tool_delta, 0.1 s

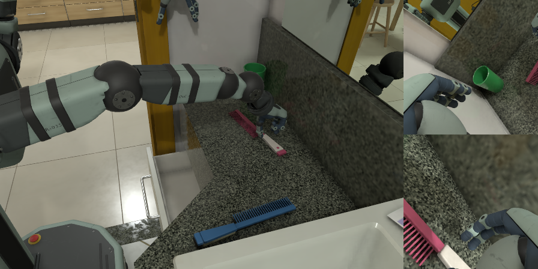R 185 532 674, 0 100 0, 87 0 49, 34, tips 13 16 104, 20 63 105, 5 62 105, -8 34 55. L -64 282 843, 0 100 0, -96 0 -27, 81, tips 13 10 103, 18 -89 104, 3 -89 105, -11 -90 102. Camera 1362, 0 63 78, 100 0 0

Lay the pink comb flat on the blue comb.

R501500503500500500501t500499500i500500500m500500500r500500500 L500500500500500500500
